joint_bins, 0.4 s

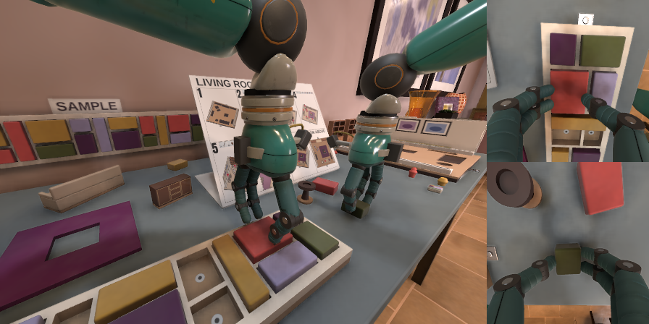R joints 108 73 -112 104 97 -57 111, 475 -296 27, 1 -1 -100, 47 -88 1, 30, tips 0 -24 145, 12 24 146, -12 24 146. L joints 109 25 -89 95 -88 74 -65, 404 -74 57, 1 -1 -100, -92 -39 0, 37, tips 0 27 145, 12 -27 147, -12 -27 146. Torso joints 445. Base. Camera 197 -14 227, 93 -14 -33, -15 -99 0

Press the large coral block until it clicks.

129 129 129 128 129 127 127 32 128 128 128 128 128 128 128 128 128 128 126 122 125 126 122 128 43 128 121 126 128 133 127 128 133 127 127 128 128 128
